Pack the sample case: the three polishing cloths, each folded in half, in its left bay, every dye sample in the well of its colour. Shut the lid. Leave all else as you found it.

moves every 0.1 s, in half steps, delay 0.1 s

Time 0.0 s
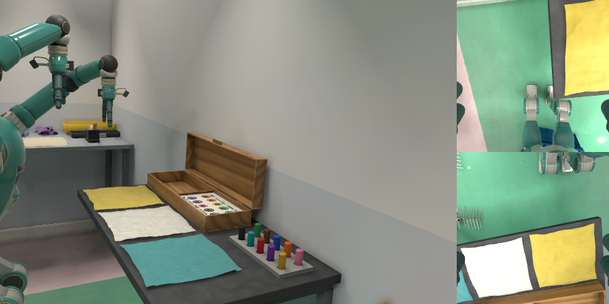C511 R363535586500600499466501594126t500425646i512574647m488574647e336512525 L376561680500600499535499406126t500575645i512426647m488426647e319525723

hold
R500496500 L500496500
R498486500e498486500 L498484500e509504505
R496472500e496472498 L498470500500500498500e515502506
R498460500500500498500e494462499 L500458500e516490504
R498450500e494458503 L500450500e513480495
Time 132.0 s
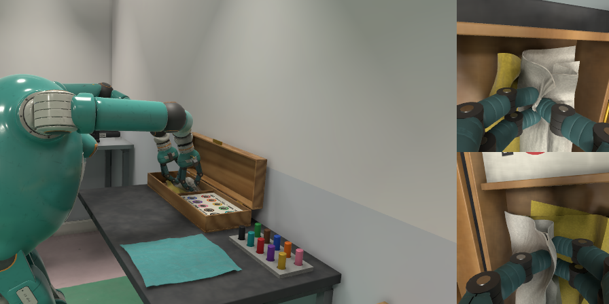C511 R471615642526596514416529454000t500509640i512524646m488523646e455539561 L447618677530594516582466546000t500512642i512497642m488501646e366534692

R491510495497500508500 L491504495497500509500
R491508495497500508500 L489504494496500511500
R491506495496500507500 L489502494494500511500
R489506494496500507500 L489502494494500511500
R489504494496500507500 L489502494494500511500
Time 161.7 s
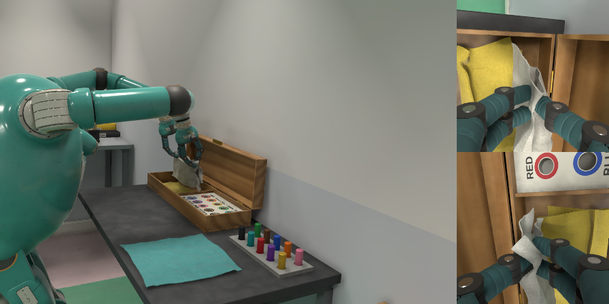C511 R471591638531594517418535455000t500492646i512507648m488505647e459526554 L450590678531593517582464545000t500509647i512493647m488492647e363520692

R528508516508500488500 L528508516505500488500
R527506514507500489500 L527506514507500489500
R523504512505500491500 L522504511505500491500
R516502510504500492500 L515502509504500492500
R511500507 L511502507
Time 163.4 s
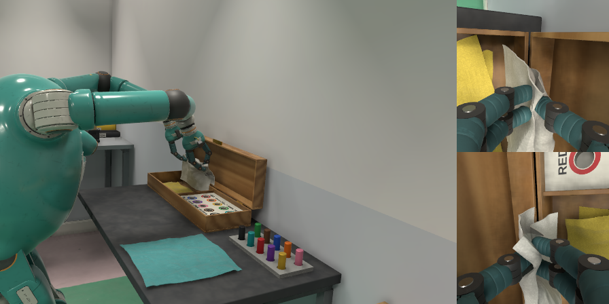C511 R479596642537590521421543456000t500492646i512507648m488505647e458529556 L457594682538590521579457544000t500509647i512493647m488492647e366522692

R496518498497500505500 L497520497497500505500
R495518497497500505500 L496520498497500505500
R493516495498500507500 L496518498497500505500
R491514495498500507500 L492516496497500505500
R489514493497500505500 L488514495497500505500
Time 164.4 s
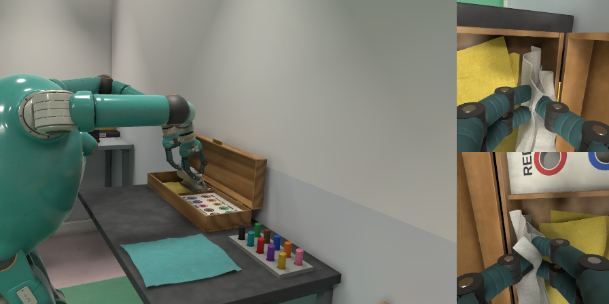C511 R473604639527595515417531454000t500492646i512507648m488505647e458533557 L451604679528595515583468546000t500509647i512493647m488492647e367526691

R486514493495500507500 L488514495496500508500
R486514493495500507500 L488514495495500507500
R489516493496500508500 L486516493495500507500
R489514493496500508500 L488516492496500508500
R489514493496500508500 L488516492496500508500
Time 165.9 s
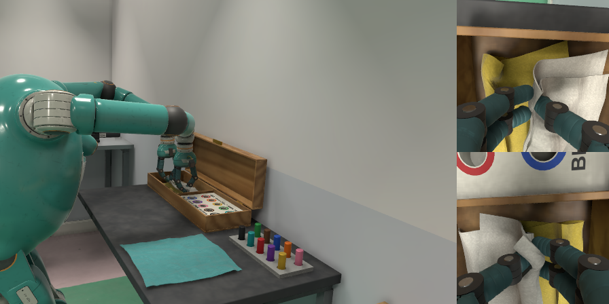C511 R462616633504600502412505452000t500492646i512507648m488505647e457542559 L440616673505600502587495549000t500509647i512493647m488491648e370532690

R491510495495500507500 L491510495495500507500
R493506498497500505500 L493506498497500505500
R496504498 L496506498498500504500
R499502498
hold
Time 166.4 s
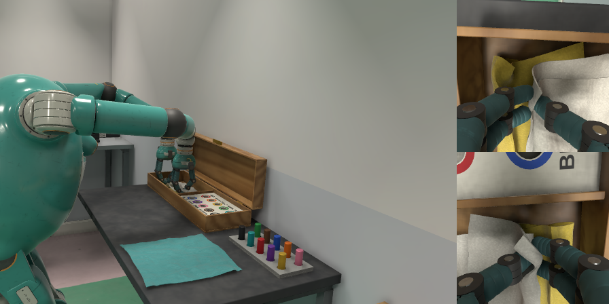C511 R461618632500600500412501452000t500492646i512507648m488505647e456543559 L439618672500600500587500549000t500509647i512493647m488491648e371533690

hold
R500502500
R498504501500500497500
R500506503503500495500 L497500500
R501506504505500493500 L497502500
R504506505504500492500
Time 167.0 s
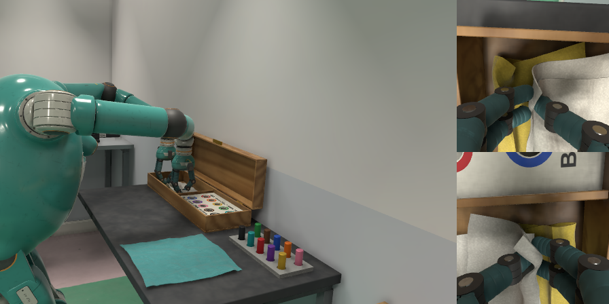C511 R461619633504600502412504452000t500492646i512507648m488505647e456543559 L438618672500600500587500549000t500509647i512493647m488491648e371533690

R504504505505500491500 L497502500
R505502506507500489500 L497502500
R508502506507500489500 L497502500
R509502508507500489500 L497504500
R509502508507500489500
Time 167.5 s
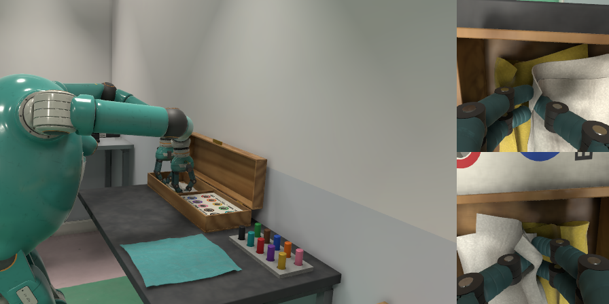C511 R463620635513599508413515452000t500492646i512507648m488505647e457543558 L438619672500600500587500549000t500509647i512493647m488491648e370534690

R508500506505500491500
R509500505504500492500
R507500505502500493500 L499502498
R504502505
hold
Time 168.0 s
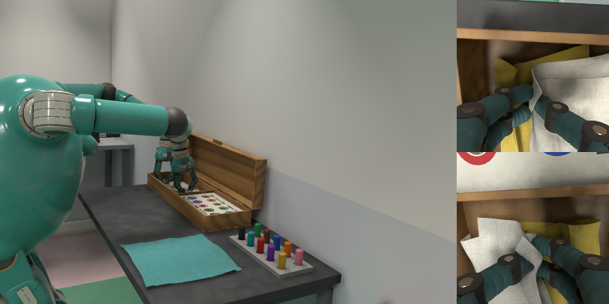C511 R465620636520597511415522453000t500492646i512507648m488505647e457542558 L437619672500600500587500549000t500509647i512493647m488491648e370534690

hold
hold
R502494499 L503496503
R503488500 L505490503502500499500
R506480501500500503500 L509482505502500496500
R506474501498500504500 L511476507503500495500
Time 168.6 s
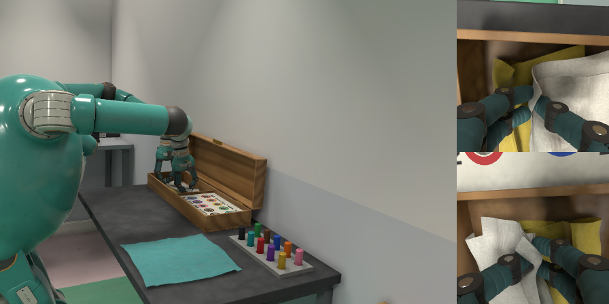C511 R465618636519598511415522453000t500492646i512507648m488505647e457541558 L439617673502600501587498549000t500509647i512493647m488491648e370533690

R508466501497500505500 L516470510503500495500
R510460502497500505500 L519464510502500493500
R511458504 L520462512502500493500e500476497
R512458505 L519462510503500495500
R514456507 L520460509503500495500
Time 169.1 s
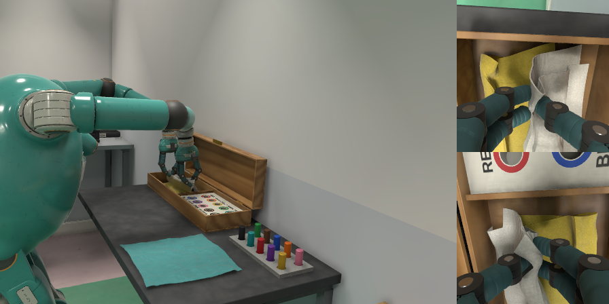C511 R468607637516598509414518453000t500492646i512507648m488505647e457536558 L444607676507600504587492548000t500509647i512493647m488491648e370528690

R514458507 L520462509502500496500
R514458507 L520458512502500496500
R512458505 L519458510503500497500
R511460504 L515460509503500497500
R508462504 L512462505502500496500
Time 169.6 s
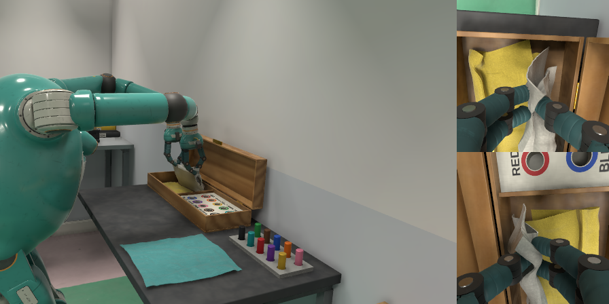C511 R472596638516598509414518453000t500492646i512507648m488505647e456530559 L449596678511599506587488548000t500509647i512493647m488491648e371523689

R502462499498500501500 L505464503
R501460492498500504500 L502462496502500499500
R500460484498500504500 L500460487
R500460474498500504500 L501460479500500503500
R499462467498500504500 L500460472
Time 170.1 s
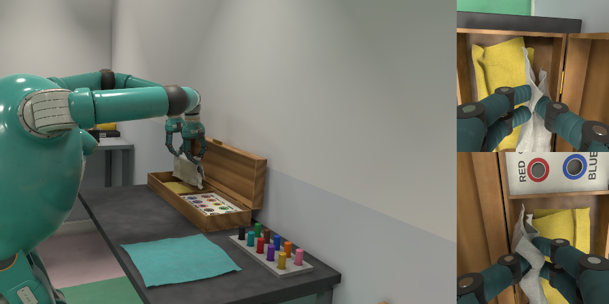C511 R472585635513599507413515452000t500492646i512507648m488505647e457525557 L449586676511599506587487548000t500509647i512493647m488491648e371519688

R499464464498500504500 L499462464
R500470462497500503500 L500466462498500501500
R498476460497500503500 L500474462
R500486462498500504500 L501482463500500503500
R501492463498500504500 L501490463
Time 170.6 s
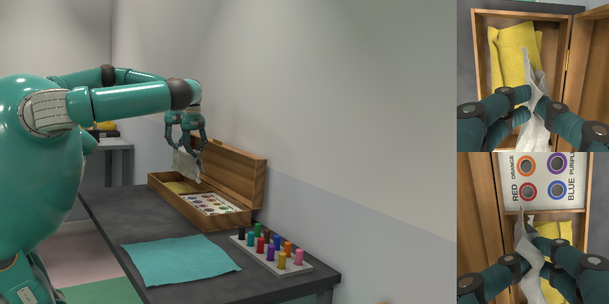C511 R471578625510599506413512452000t500492646i512507648m488505647e461520547 L449578666510599506587488548000t500509647i512493647m488491648e373515686

R504498463 L501496463498500501500
R504500463 L501500463498500501500
R502500462498500501500 L502500462
R504500461 L504500461
R504500458 L504500458498500501500e519490485
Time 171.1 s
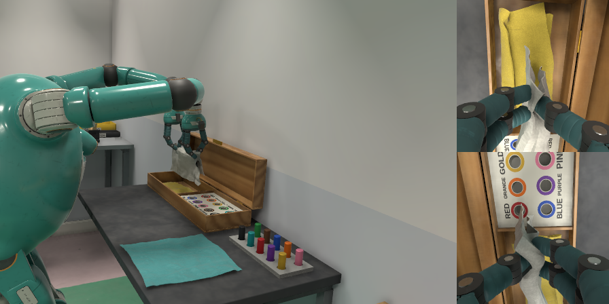C511 R472578615509599505413510452000t500492646i512507648m488505647e465520538 L450577656509599505587490548000t500509647i512493647m488491648e377514683

R504500458e510492458 L504500458
R504500458498500501500 L504500458
R506498457 L503498456
R504502455 L504500455498500501500
R506500454 L506500454
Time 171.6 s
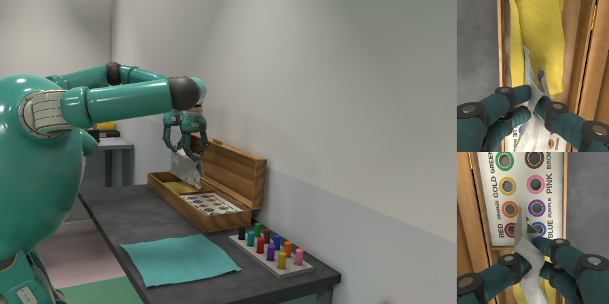C511 R473578603508600504413509452000t500492646i512507648m488505647e467519526 L451577644508600504587491549000t500509647i512493647m488491648e382512678

R507500455500500503500 L506500454
R507500455 L504500455
R506500454 L504500455500500503500
R506500454 L506500454
R507500455 L507500455
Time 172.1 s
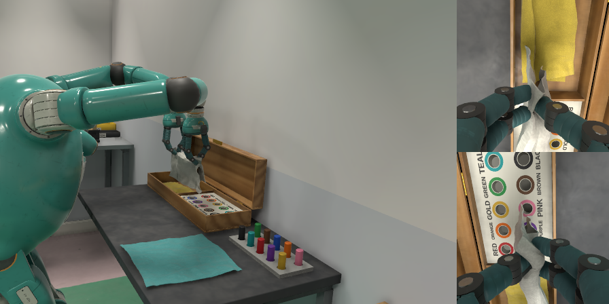C511 R475578591507600504413508452000t500492646i512507648m488505647e467518514 L453577631507600504587492549000t500509647i512493647m488491648e389512672

R507500455498500501500 L506500457
R506500457 L506500457
R506500457 L507500455
R509500457 L507500455
R509500457 L506502457498500501500
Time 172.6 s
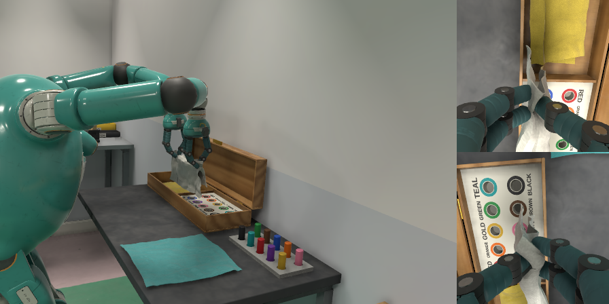C511 R477578579507600504413508452000t500492646i512507648m488505647e466518502 L455577619507600504587492549000t500509647i512493647m488491648e394512665

R507502458 L506502457
R507504458 L507502458
R507504458 L507504458
R508504460e487492462 L507506458
R508504462 L506504464
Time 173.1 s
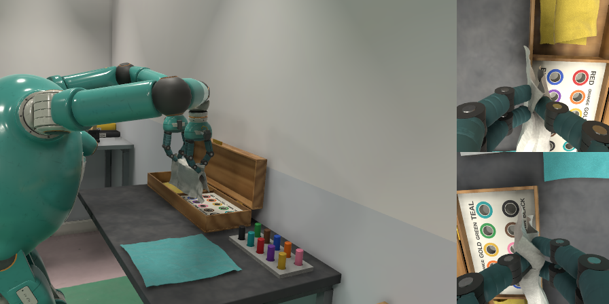C511 R479579567506600504413507452000t500492646i512507648m488505647e463518491 L457578608506600503587493549000t500509647i512493647m488491648e400512657

R506502469 L506502469
R504504479 L502504477
R503502487 L501502486
R501500494
L502500499
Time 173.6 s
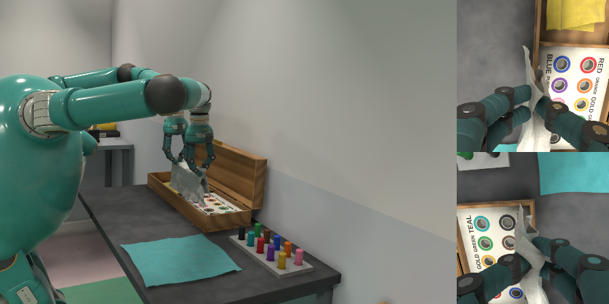C511 R480579562506600504413507452000t500492646i512507648m488505647e462517487 L457579602506600503587493549000t500509647i512493647m488491648e402513653

R500500500
hold
hold
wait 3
E491499
E467494
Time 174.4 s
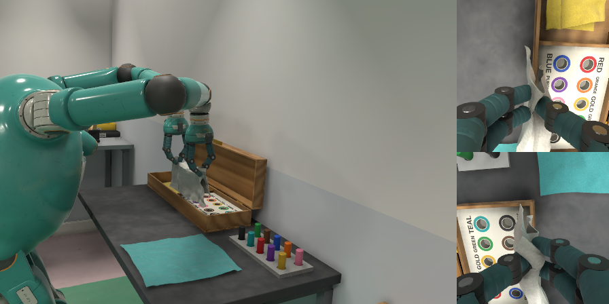C511 R480579562506600504413507452000t500492646i512507648m488505647e462517487 L458579602506600503587493549000t500509647i512493647m488491648e402513653

E434488
E401483
E380479
E375478
E387480
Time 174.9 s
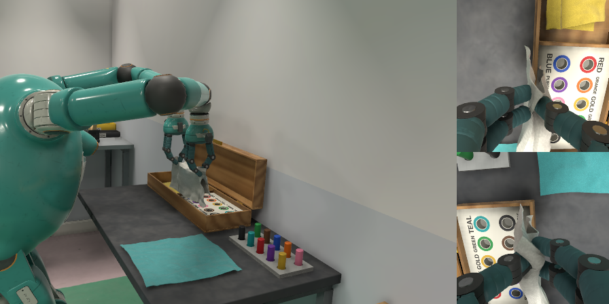C511 R480579562506600504413507452000t500492646i512507648m488505647e462517487 L458579602506600503587493549000t500509647i512493647m488491648e402513653

E414485
hold
hold
hold
hold
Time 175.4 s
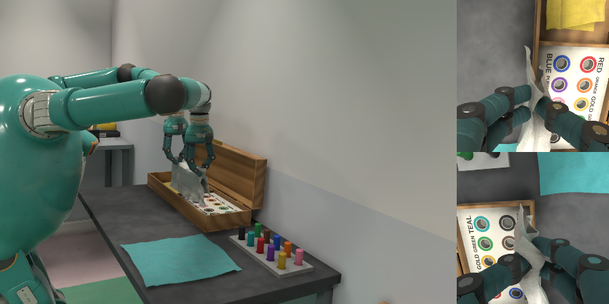C511 R480579562506600504413507452000t500492646i512507648m488505647e462517487 L458579602506600503587493549000t500509647i512493647m488491648e402513653

hold
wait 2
R498500498 L500502500
R494502496 L500504500
R490504495 L500508500
R489506493 L500512500
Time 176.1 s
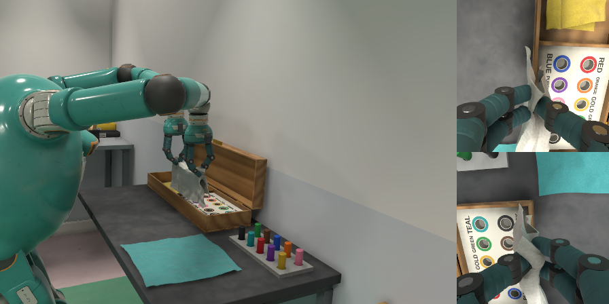C511 R478580561506600504413507452000t500492646i512507648m488505647e461517486 L458580602506600503587493549000t500509647i512493647m488491648e402513653

R489510493 L500514500
R492514495 L500516500
R498520498 L500518500
R500524500 L500518500
R500524500 L500516500
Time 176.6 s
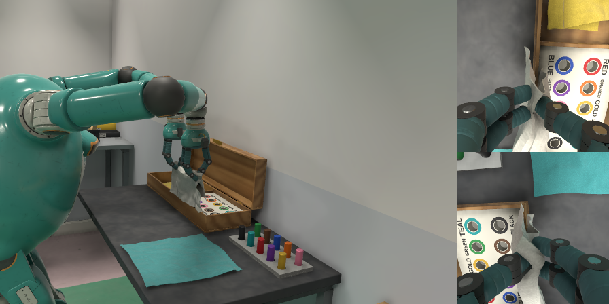C511 R477584560506600504413507452000t500492646i512507648m488505647e461519485 L458584602506600503587493549000t500509647i512493647m488491648e403516653

R500522500 L500516500
R500520500 L500518500
R504518502500500498500 L502516502502500498500
R510516505502500496500 L504514502
R513514507 L506514503500500496500
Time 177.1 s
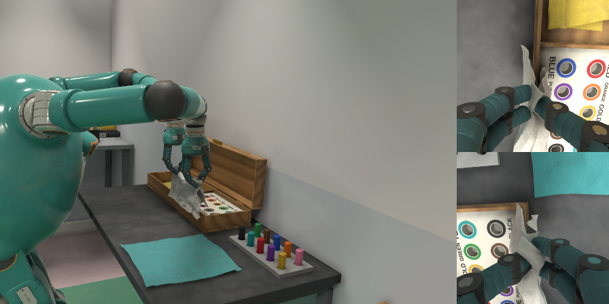C511 R478589561508600504413509452000t500492646i512507648m488505647e462521485 L458589603507600504587492548000t500509647i512493647m488491648e403518653

R515510509502500498500 L508514505500500496500
R515508509 L508510505
R511504507500500498500 L506506503502500498500
R508502505500500498500 L504504502
R506500503
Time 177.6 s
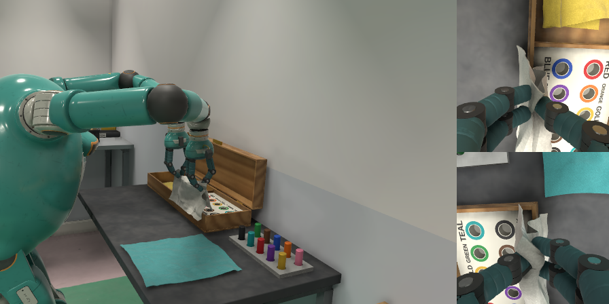C511 R481591563509599505413510452000t500492646i512507648m488505647e463522487 L460591603510599505587489548000t500509647i512493647m488491648e403519653

L500502500
R500500500
hold
hold
hold
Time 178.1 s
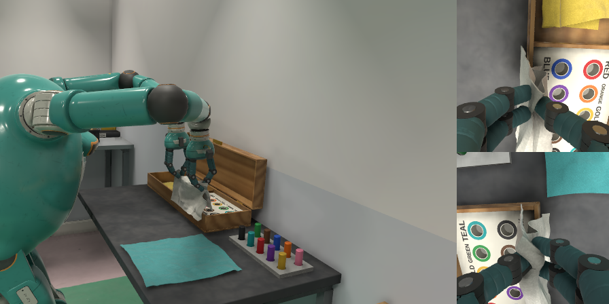C511 R481591563509599505413511452000t500492646i512507648m488505647e463522487 L460591603510599505587489548000t500509647i512493647m488491648e403519653

hold
hold
hold
R504500502 L504500502
R508502505 L508502505
R511504507500500498500 L511504507
